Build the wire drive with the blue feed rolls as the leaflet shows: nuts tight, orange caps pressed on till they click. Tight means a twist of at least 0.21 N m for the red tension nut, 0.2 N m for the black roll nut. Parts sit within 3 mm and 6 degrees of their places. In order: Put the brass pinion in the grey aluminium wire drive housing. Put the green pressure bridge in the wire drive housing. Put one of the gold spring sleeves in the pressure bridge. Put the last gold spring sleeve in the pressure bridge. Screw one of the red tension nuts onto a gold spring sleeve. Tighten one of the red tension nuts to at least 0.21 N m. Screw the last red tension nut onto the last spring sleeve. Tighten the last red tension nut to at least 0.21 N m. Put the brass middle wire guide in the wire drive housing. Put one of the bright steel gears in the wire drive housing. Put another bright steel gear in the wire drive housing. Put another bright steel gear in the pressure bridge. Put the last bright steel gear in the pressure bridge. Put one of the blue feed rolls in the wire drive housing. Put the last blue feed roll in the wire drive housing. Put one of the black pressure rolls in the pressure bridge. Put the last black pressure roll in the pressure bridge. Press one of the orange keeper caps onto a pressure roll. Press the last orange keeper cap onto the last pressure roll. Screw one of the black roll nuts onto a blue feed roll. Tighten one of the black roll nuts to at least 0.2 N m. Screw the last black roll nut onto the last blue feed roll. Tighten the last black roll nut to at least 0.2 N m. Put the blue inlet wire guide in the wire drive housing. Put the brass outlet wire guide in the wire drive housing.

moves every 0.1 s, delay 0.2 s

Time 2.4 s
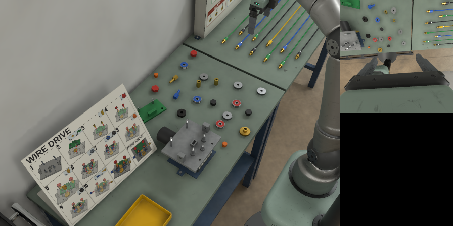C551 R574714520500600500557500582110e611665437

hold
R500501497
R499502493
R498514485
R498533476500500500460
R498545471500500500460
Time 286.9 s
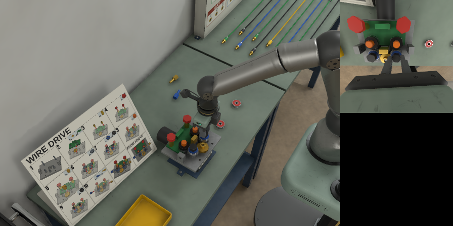C551 R527777448500600500559500581023e603670437

R500500500500558500500
R500500500500558500500
R500500500500558500500e499504484
R500500500500558500500
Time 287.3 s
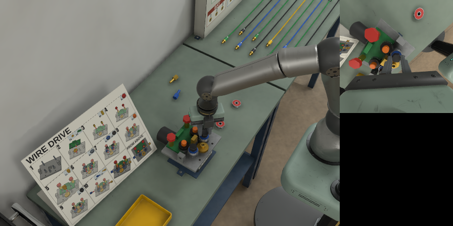C551 R527777448500600500600500504023e602671431

R500500500500558500500
R500500500500559500500
R500500500500559500500
R500500500500558500500e497508478
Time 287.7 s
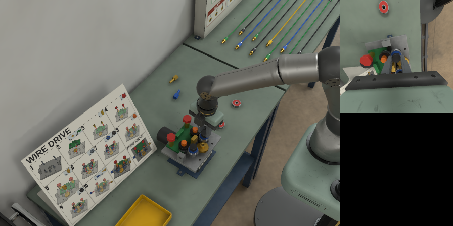C551 R527777448500600500566500425023e601673425

R500500500500549500500
R500500500501526500500
hold
R500500500500501500500
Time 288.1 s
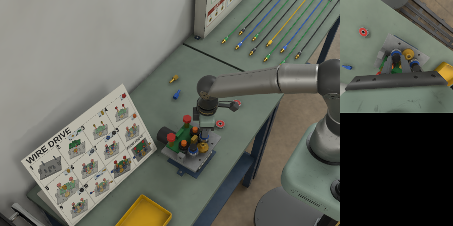C551 R527777448500600500494500400023e600676416

R500500500500500500500
R500500500500500500510
R500500500500500500509
hold
hold
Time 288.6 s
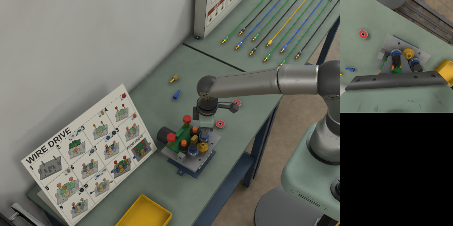C551 R527777448500600500492500400031e600676416

R500500500500491500500
R500500500500469500500
R500500501500452500500
R500499500500446500500
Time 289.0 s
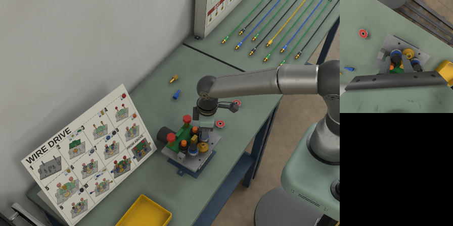C551 R527777448500600500498500400032e600676416

R500499500500445500500
R500500500500445500500
R500500500500445500500
R500500500500445500500
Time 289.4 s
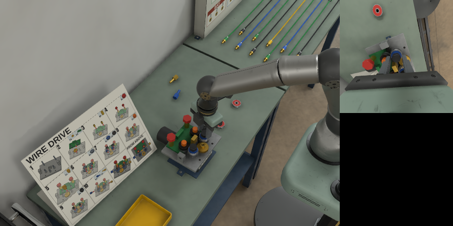C551 R527777448500600500569500428032e601673424

R500499500500445500500
R500500500500445500500e501498509
R500500500500445500500
R500500500500445500500
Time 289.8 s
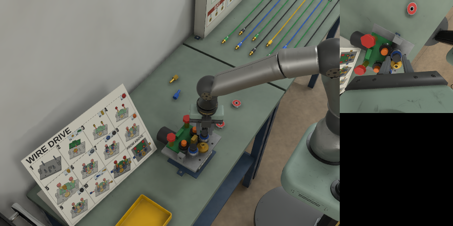C551 R527777448500600500600500504032e602671431

R500499501500445500500
R500500500500446500500
R500502500500451500500
R500505500500463500500
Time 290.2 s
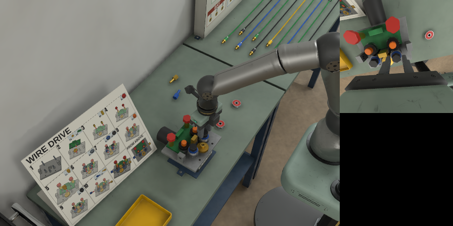C551 R527777448500600500563500578032e603670436

R500506500500477500468
R500504500500489500500
hold
hold
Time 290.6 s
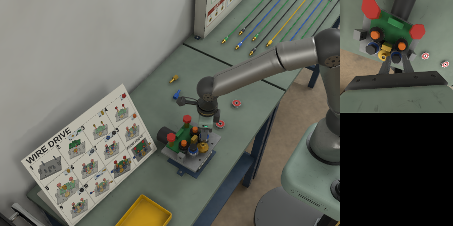C551 R526778448500600500510500599025e602670439

R500501500500509500500
R500501500500530500500
R500501500500546499500e499502488
R500501500500552499500
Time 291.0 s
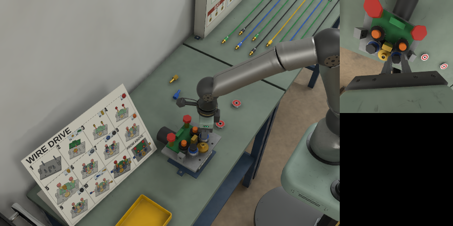C551 R526778448500600500512500599024e602670439

R500501500500553500500
R500501500500553500500
R500501500500554500500
R500501500500554500500
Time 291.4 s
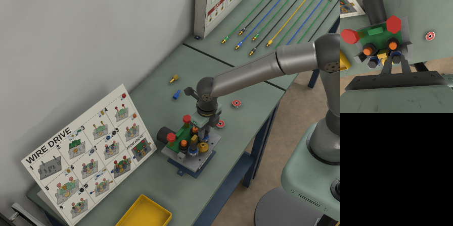C551 R527778448500600500575500566024e602671434

R500501499500546500500
R500501499500525500500e500502491
R500500500500508500500
hold
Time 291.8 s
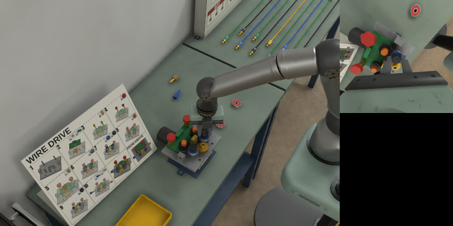C551 R527778448500600500600500496026e601672430

hold
R500500500500500500510
R500500500500500500505
hold
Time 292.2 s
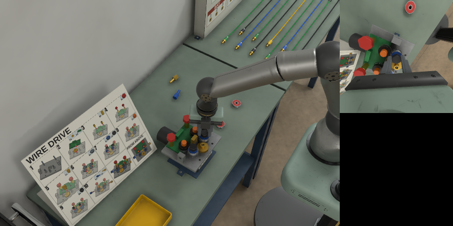C551 R527778448500600500599500489025e601672429

hold
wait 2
R500489500
R499479502
R497478509500501500500
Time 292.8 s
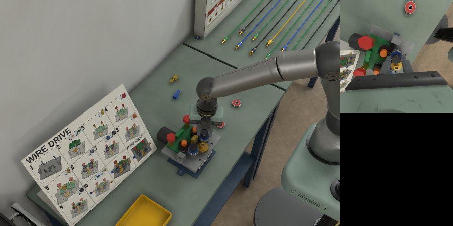C551 R527778448500600500599500489030e601672429

R493483519500503500506
R487491534500505500500
R482500548500506500500
R480508553500507500500
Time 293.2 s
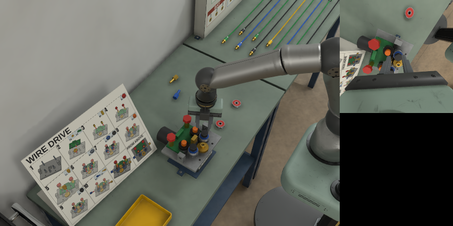C551 R525770452500600500599500487034e603671431

R481512553500507500500
R481516553500507500500
R481519553500507501500
R481521551500507501500
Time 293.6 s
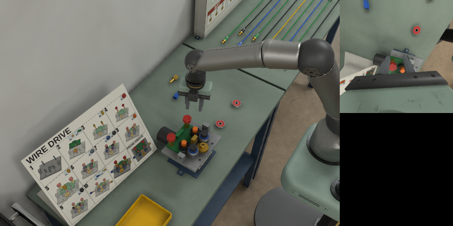C551 R517772475501600500597499477036e591677437

R482522549501507501500e467528522
R482526549501507500500e468531524
R483529546500507500500e471533528
R484533541500506501500e475533527
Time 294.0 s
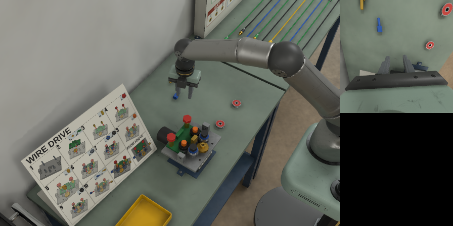C551 R509781498500600500594500466036e576688447

R487533533501504501500
R492528520501502501500
R497521508500501501500
R499511501
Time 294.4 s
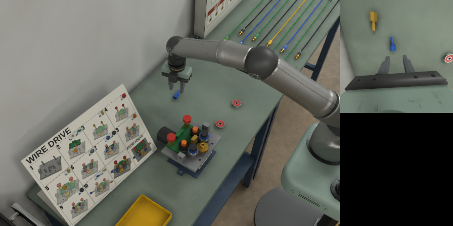C551 R503795516501600500591499458036e564703459

hold
hold
hold
hold
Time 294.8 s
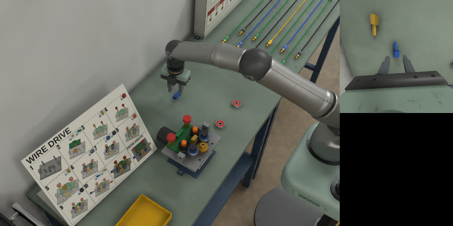C551 R502801518500600500590500457036e562706461

R500510500
R500520500
R500520500
R500514499
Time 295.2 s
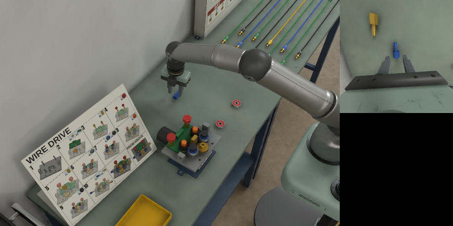C551 R502804518500600500590500457036e562707461

R500507499
hold
hold
R500500500500500500464
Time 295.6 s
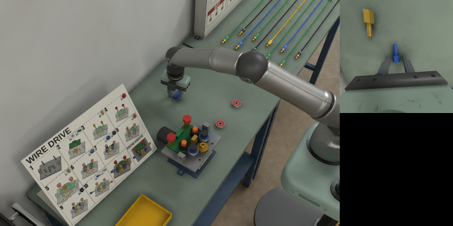C551 R502809518500600500591500457036e560710462

hold
hold
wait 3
R500488500
R500474497
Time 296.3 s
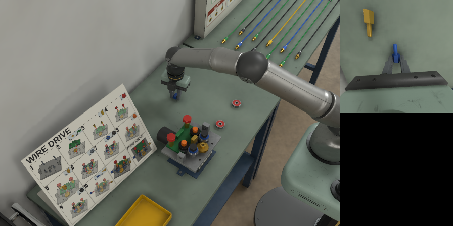C551 R502809518500600500591500457020e560710462

R500459487500501500500
R499452476
R499453463500502499500
R499460454500503499500
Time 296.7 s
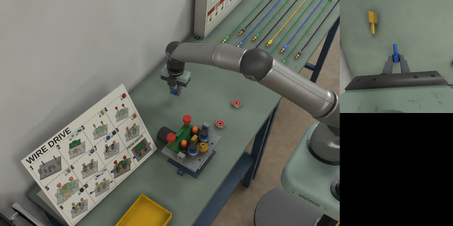C551 R502798515499600500590500457020e563704459

R498467446500503500500
R498472444500503500500e517483465
R498478441500503499500
R498482439500503499500
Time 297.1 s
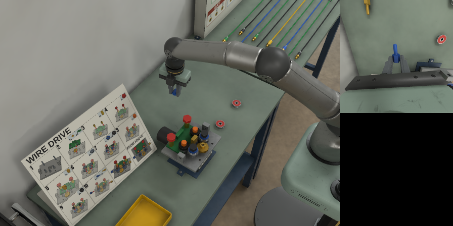C551 R501780496499600500589501454020e571693446

R499485439500503500500
R499488439499503500500
R498491438499503500500
R497494437500503500500
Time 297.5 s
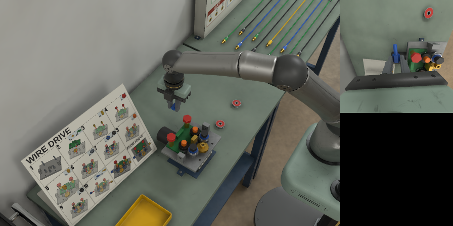C551 R500771469500600501586500449020e579687432

R498497437500503500500
R498501437500503500500
R498507439500503500500e504508472
R498513443500502500500e501511473
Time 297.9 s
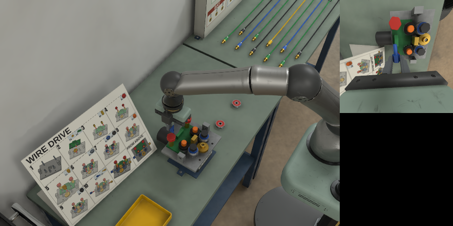C551 R499769441500600500584500445020e584686421

R499522460499502500500e498512481
R499528478
R499527491
R500523498
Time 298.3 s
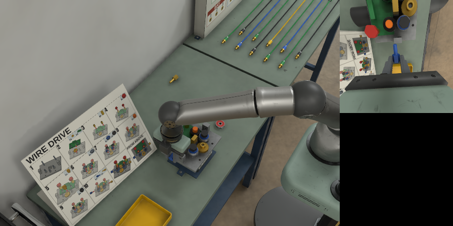C551 R498774418500600500582500442020e584690410

R501513501
hold
R500500500
hold
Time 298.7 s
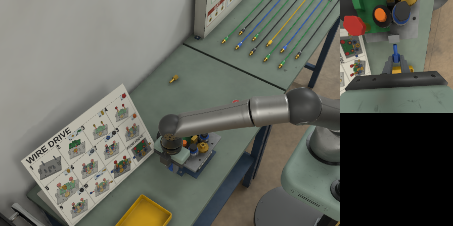C551 R498784416500600500581500442020e582693408

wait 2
R500500501
R502500503
R503500505
R503500505
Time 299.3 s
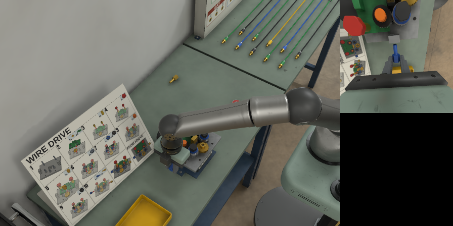C551 R498784416500600500581500442020e582693408

R503499504
R503499505
R503500505
R503500505
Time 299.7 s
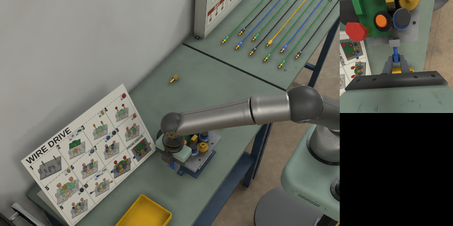C551 R499784418500600500581500442020e583692409

R503500505501499500500
R503500505
R503500505
R503500505
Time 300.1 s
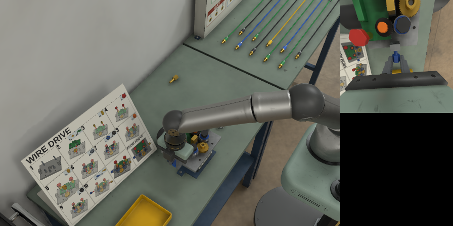C551 R501784420500600500582500442020e584691410

R503500504
R502500504
R502500504
R502500503
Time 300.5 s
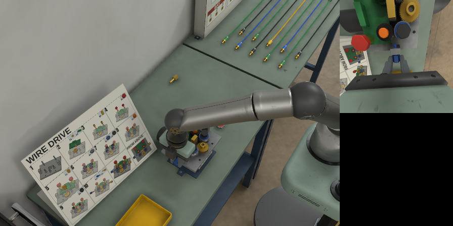C551 R502784422500600500582500442020e584690410

hold
hold
R500500501500500499510
R500500500500500499505
R500500500500500500500
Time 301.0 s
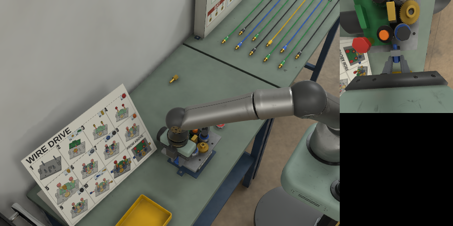C551 R502784422500600500582500442020e585689411

hold
hold
hold
hold
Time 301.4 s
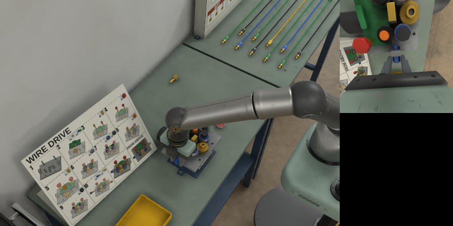C551 R502784423500600500582500442025e585689411

hold
R500488500
R500475501
R500470508
R499472519500500500511
R500479537500501500500
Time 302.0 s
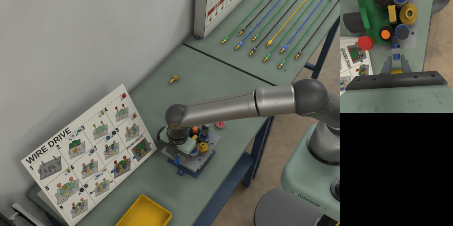C551 R503779423500600500582500442025e586688412

R500487553
R499494562
R499499563500501500500
R500503562e486504521
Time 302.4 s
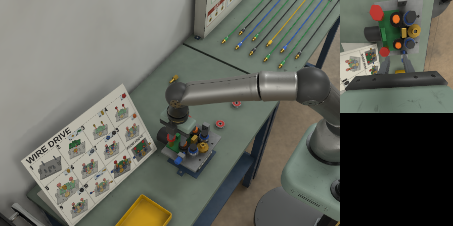C551 R502769438500600500581500442036e587684419

R499506562
R499508561500501500500
R499510562
R499511562500501500500
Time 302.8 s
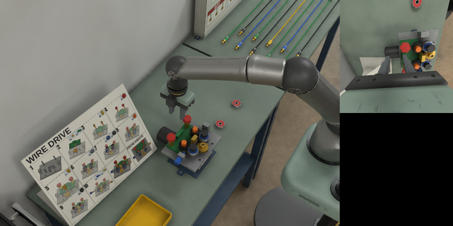C551 R502770466500600500581500441036e581685430

R499512561
R500514561501501500500
R500515560
R499517560
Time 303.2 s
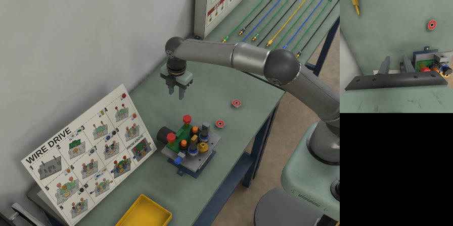C551 R502775494500600499580499440036e573691444

R499519560500501501500
R499521558
R499524557500501500500
R499529553
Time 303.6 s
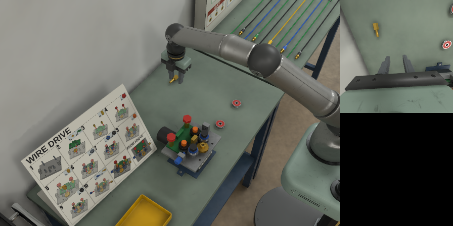C551 R502782520500600500579500439036e566701461

R500532545
R500528528
R499522513
R499512503
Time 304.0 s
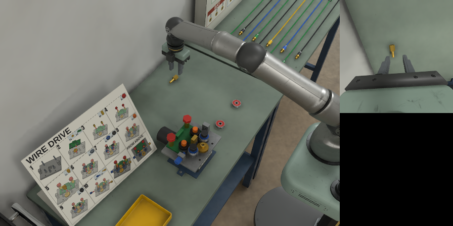C551 R503795544501600499578499438036e562716479

R500504501
hold
R500500500
R500502500
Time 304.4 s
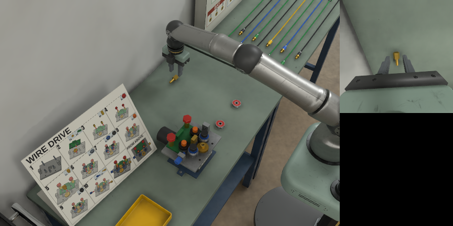C551 R503801547500600499579500438036e562721482

R500510500500501500500e497506497
R500519500
R500520500
R500513500
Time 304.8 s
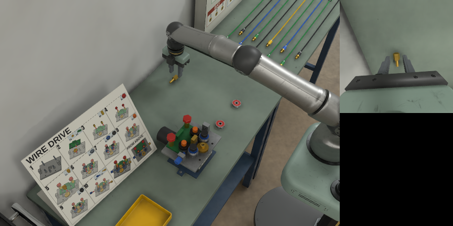C551 R503804547500600500578500437036e561722482

R500507500
hold
hold
R500499500501500500464
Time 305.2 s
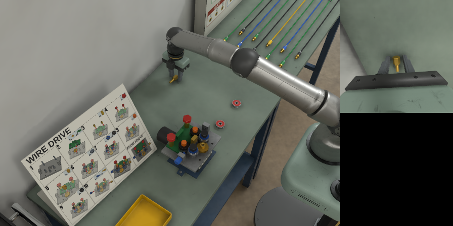C551 R503809547500600499578499437036e560725482

hold
hold
hold
hold
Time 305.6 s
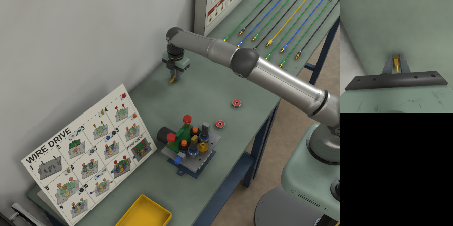C551 R503809547500600500578500437020e560724482

hold
R500491499
R502481496
R508473484
R514470471
R518469460500499500500
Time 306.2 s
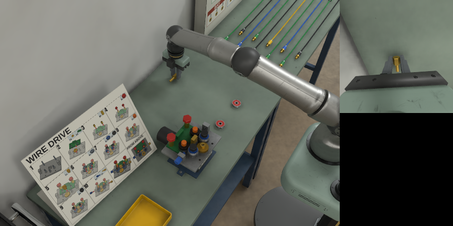C551 R503805546500600500578500437020e560722481

R522472454
R523474451499499499500
R524476451499499499500
R524478450500499499500e526465461
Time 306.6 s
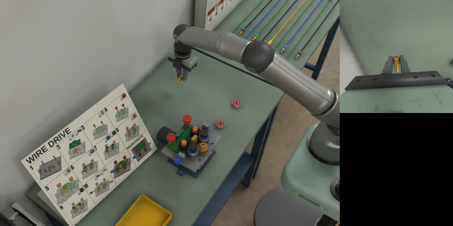C551 R510792530499600501579501438020e566702465

R524479449500499499500e529468462
R524481448
R524482449500499500500
R524484448500498500500
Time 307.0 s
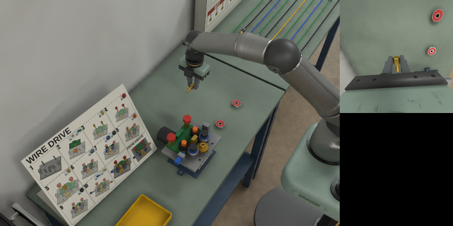C551 R520782507500600500580500439020e578686448

R525486448
R523491451499499499500
R520498457
R513509472
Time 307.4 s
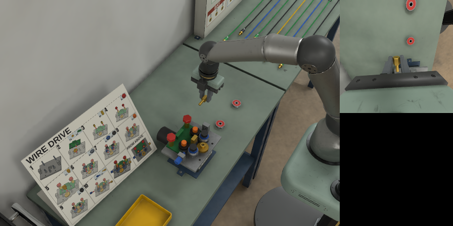C551 R531775485499600501581501441020e596674437

R506517486
R501521495
R501519499
R500511500
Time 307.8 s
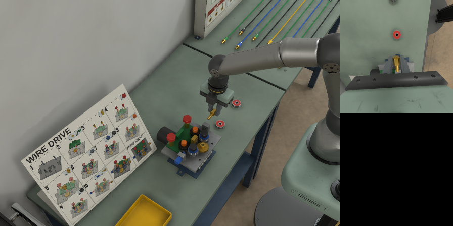C551 R537779471500600500581500441020e603670434

R500503501
hold
R500500500
hold
